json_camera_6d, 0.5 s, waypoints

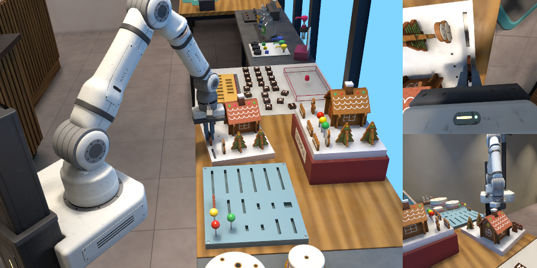R 30 10 1561, 6 84 53, -99 14 -10, 7. Base. Camera 874, -6 -84 -54
{"arm": {"position": [0.030, 0.010, 1.561], "rotation": [0.160, 0.520, -0.839, -0.985, 0.136, -0.104], "gripper": 0.007}, "base": [0.000, 0.000, 0.000]}

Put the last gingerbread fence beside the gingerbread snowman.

{"arm": {"position": [0.030, 0.010, 1.561], "rotation": [0.160, 0.520, -0.839, -0.985, 0.135, -0.104], "gripper": 0.017}, "base": [0.000, 0.000, 0.000]}
